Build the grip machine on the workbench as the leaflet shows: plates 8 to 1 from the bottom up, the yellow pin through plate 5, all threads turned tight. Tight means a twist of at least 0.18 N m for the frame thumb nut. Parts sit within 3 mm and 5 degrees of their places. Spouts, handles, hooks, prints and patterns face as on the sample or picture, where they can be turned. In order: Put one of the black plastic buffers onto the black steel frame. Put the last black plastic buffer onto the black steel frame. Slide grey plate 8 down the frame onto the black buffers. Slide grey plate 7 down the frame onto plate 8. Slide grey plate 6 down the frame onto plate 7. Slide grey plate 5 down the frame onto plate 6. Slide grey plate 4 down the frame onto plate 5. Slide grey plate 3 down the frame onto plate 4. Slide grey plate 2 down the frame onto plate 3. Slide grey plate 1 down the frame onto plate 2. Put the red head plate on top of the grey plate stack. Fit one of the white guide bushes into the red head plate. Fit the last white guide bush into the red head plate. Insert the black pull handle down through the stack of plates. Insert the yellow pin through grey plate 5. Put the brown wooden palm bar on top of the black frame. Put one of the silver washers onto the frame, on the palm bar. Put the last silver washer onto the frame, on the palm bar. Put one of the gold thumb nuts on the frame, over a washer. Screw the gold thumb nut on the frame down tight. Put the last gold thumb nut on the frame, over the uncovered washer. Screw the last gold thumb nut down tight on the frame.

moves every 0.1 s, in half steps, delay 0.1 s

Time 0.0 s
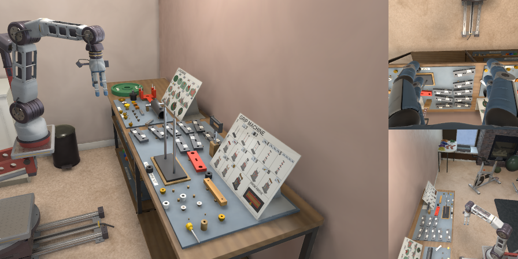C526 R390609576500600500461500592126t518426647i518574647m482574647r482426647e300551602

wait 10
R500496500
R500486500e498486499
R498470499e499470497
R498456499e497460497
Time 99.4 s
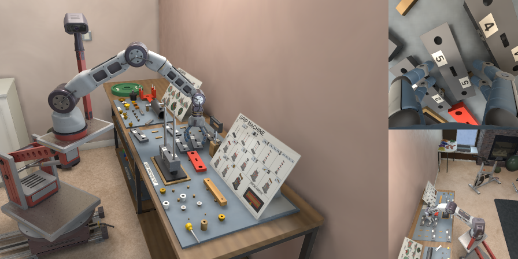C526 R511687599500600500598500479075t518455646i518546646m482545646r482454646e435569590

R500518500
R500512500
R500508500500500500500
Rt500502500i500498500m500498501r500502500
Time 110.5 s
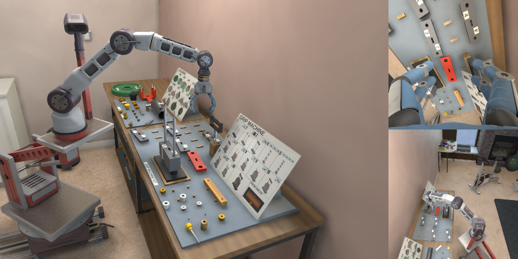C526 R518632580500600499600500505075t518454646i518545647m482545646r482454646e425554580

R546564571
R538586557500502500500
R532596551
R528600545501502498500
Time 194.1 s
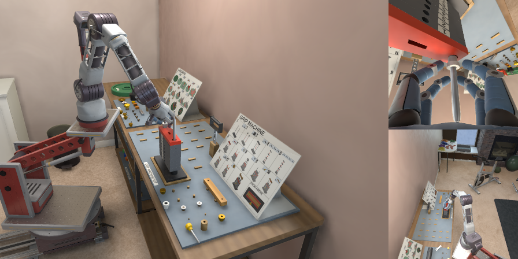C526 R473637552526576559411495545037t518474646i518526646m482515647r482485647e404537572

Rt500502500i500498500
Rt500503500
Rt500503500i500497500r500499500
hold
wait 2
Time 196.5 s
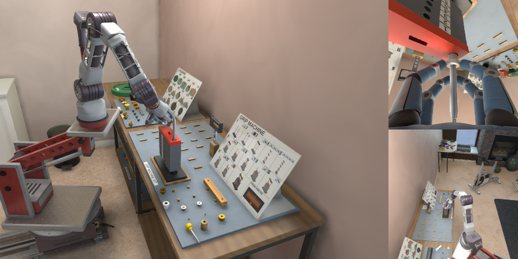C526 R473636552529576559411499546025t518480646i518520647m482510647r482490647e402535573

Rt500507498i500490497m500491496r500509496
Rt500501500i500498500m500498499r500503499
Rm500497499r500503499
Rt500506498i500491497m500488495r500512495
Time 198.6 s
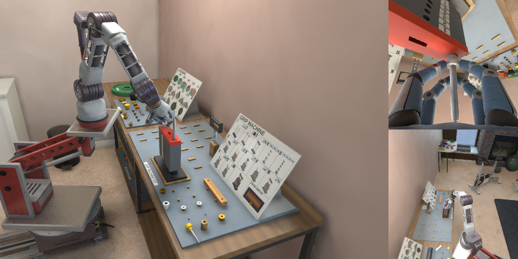C526 R472637552526578557411497545021t518481646i518518646m482506647r482495647e403535574

Rt500499500i500501500
Rm500500499r500500499
Rt500497500i500503500m500502500r500498500
Rt500493500i500507500m500508500r500492500
Rt501492500m500511500r500489500
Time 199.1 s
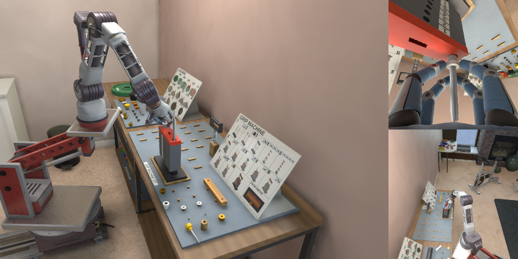C526 R472637552526578557411497546025t518479646i518520646m482508647r482493647e403535573

Rt501496500m500513500r500487500
Rt501500500i500501501r500490500
Rt500502500i500499501m500506500
Rt500503500i500498500
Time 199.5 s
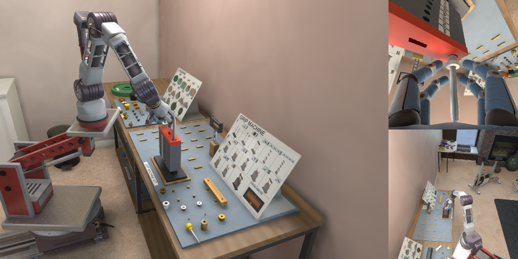C526 R472637552526578557411497546037t519473646i518526646m482520647r482480647e403535573

Rt500503500i500497500
Rt500503500
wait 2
R500500500501500498500
R500498500501500496500
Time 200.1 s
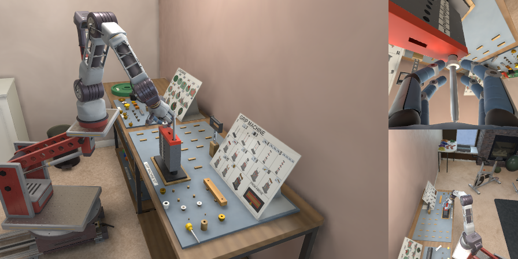C526 R472637552526578557411497546030t519477646i518523647m482523647r482478647e403535573

R500498500504500495500
R500498500505500493500
hold
R500498500
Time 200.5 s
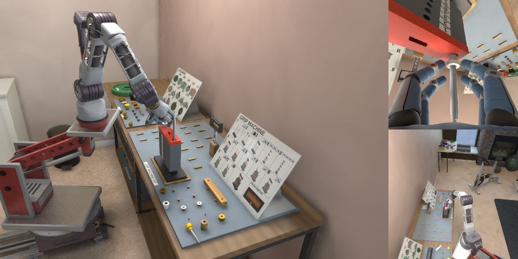C526 R473637552529576558411499546030t519477646i518523647m482523647r482478647e402536573

hold
Rt500503500i500496500m500496500r500504500
Rt500505500i500495500m500495500r500506500
Ri500495500m500495500
Rt500505500i500495500m500494500r500506500
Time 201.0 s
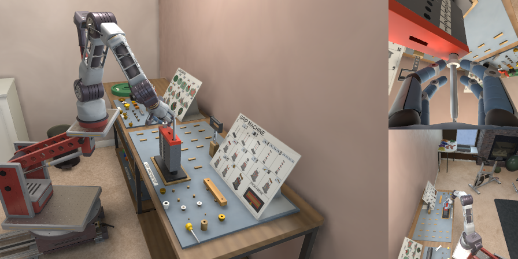C526 R473636552530575559411500546025t519480646i518520647m482520647r482480647e402536573

Rt500499500i500500499m500494500r500506500
Rm500494500r500506500
Rm500494500r500506500
Rm500494500r500506500
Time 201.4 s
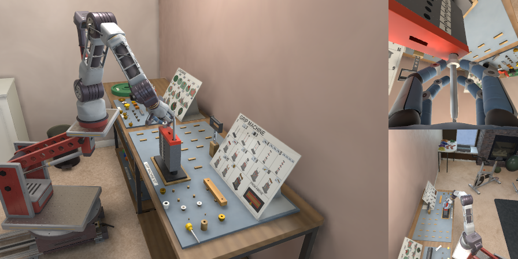C526 R473636552530575559411500546024t519480647i518520647m482514647r482487647e402536573

Ri500501501m500494500r500506500
Rm500494500r500506500
Rt500504499i500496499m500495498r500505498
Rt500511497i500485495m500487493r500514493
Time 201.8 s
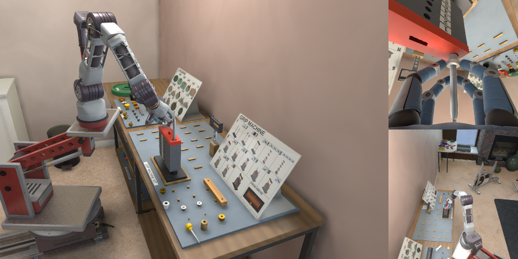C526 R473636552530575559411500546025t519480647i518521647m482508647r482493647e402536573

Rt500501500i500498500m500497499r500502499
Rt500504499i500493498m500492497r500509497
Rt500510496i500484494m500483492r500517492
Rt500517493i500475489m500474486r500526485
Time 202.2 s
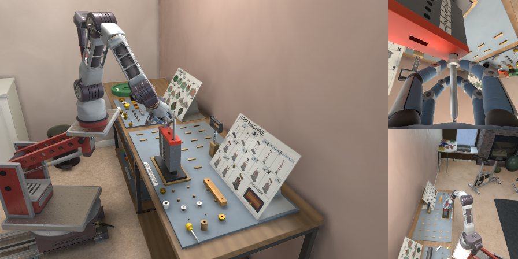C526 R473636552530575559411500546022t519481647i518519647m482507647r482494647e402536573

hold
Rt500517493m500475486
hold
hold
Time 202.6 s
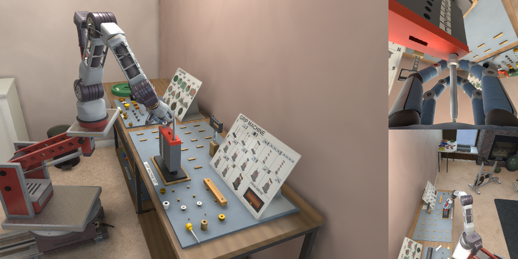C526 R473637552530575559411500546019t519483646i518518646m482505646r482495647e402536573

R500492500
R500486500
R500488500
hold
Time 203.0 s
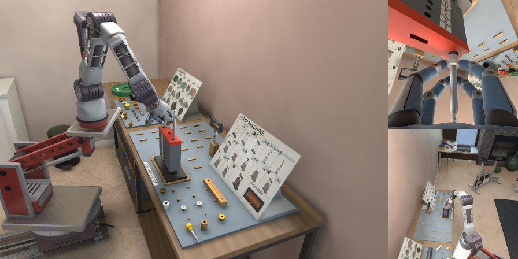C526 R473635552530575559411500546019t519483646i518518646m482505646r482495647e402535573

hold
hold
R500504500496500505500
R500506500495500509500
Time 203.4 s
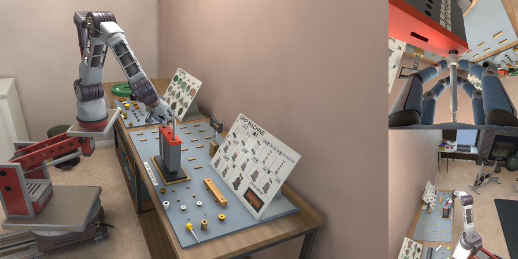C526 R473635552530575559411500546019t519483646i518518646m482505646r482495647e401535573

R500510500495500507500
R498514499499500504500t500513495i500482493m500481490r500520490
R498512499t500504498i500494498m500493497r500507497
Rt500499500i500501500m500501500r500499500
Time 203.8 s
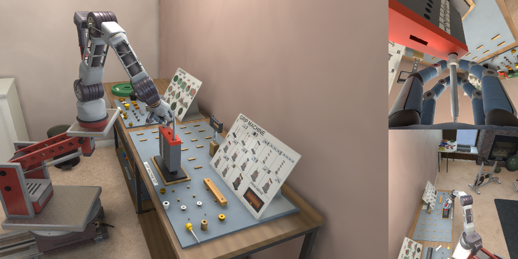C526 R473636552526578556411497546019t519483646i518518646m482505646r482495647e402535574

hold
Ri500501500
Rt500499500i500501500m500500499r500500499
Rt500498500i500503500m500502500r500498500
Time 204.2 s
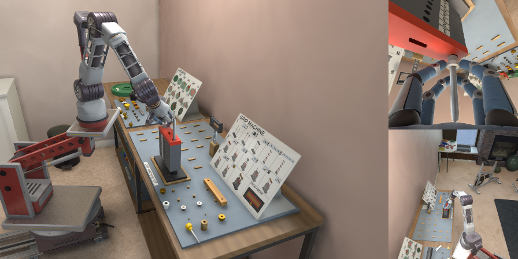C526 R472637552526578556411497546023t519480647i518519646m482507647r482493647e403535573

Rt500493500i500507500m500508500r500492500
Rt500492500m500512500r500488500
Rt500495500i500504500m500513500r500487500
Rt500499500i500501500r500490500
Rt500503500i500499500
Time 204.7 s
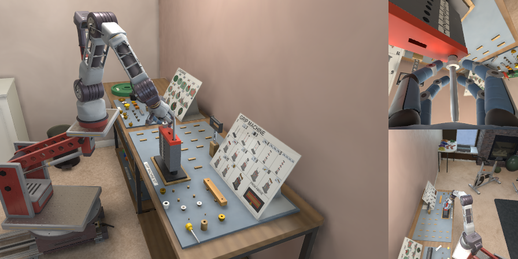C526 R472637552526578557411497546037t518473647i518526646m482517647r482483647e403535573

Ri500498500
Rt500503500i500497500m500501500
Rt500502500
hold
Rt500501500
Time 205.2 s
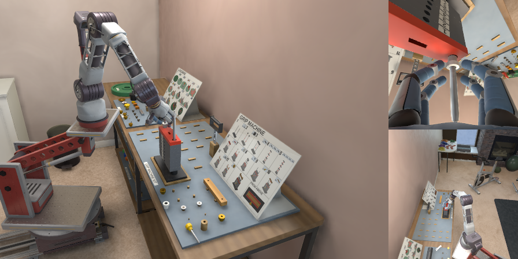C526 R472637552526578557411497546030t518477647i518523646m482522647r482477647e403535573

hold
R500498500501500498500
R500498500502500494500
R500498500505500493500
R500498500504500495500
hold
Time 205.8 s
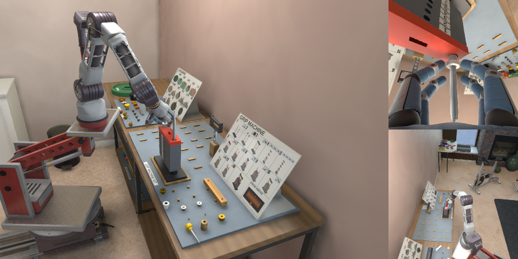C526 R472637552528577558411499546030t518477647i518523646m482522647r482477647e402535573

R500498500501500498500
R500500500t500502500i500499500m500498500r500503500
Rt500505500i500496500m500494500r500506500
hold
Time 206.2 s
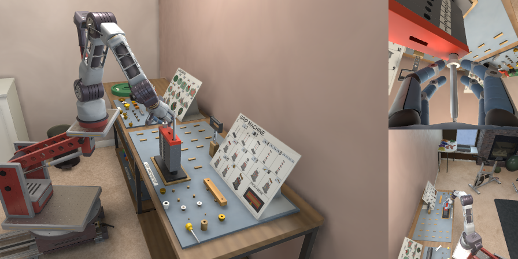C526 R473636552530575559411499546030t518477647i518523646m482522647r482477647e402536573

Rt500505500i500496500m500494500r500506500
Rt500501500i500495500m500494500r500506500
Ri500501500m500494500r500506500
Ri500501500m500494500r500506500
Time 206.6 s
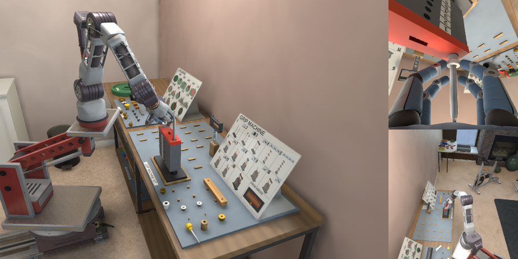C526 R473637552530575559411500546023t518482647i518520647m482516647r482485647e402536573

Rm500494500r500506500
Rm500494500r500506500
Rm500494500r500506500
Rt500504498i500494498m500495497r500506497
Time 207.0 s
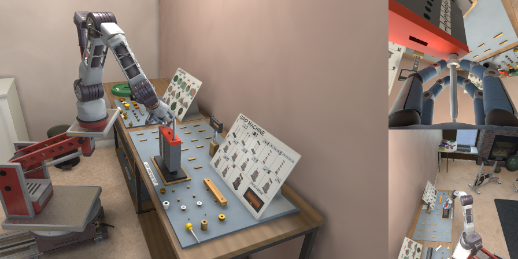C526 R473636552530575559411500546024t518481647i518521647m482510647r482491647e402536573

Rt500511496i500485495m500487493r500513493
Rt500517493i500477490m500479487r500521487
Rt500518493i500476490m500478487r500522487
Ri500476490r500522487
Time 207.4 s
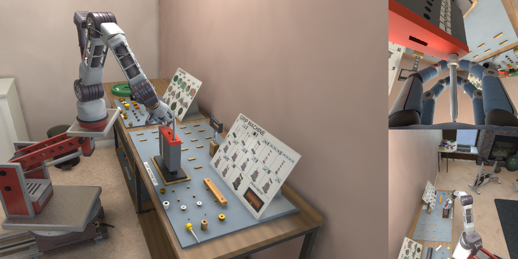C526 R473637552530575559411499546020t518483646i518518646m482506646r482495646e402536573

hold
hold
R500492500
R498486499
R498488499
